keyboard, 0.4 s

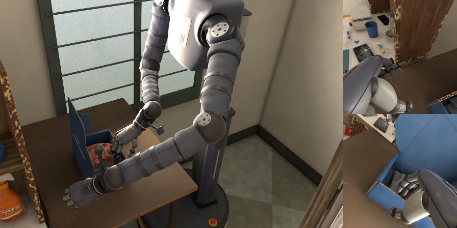R -123 1008 1012, -12 99 -8, -84 -14 -52, 33, tips 15 23 124, 21 71 125, 4 71 125, -12 69 122, -28 72 109. L -244 946 776, -17 80 57, 90 -11 43, 66, tips 15 -6 124, 21 -87 125, 4 -87 125, -12 -88 121, -28 -89 109. Base. Camera 1086, 4 61 79, 100 -7 0

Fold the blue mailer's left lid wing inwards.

R> f1 x10 thumb 0 4 0 index 0 -1 0
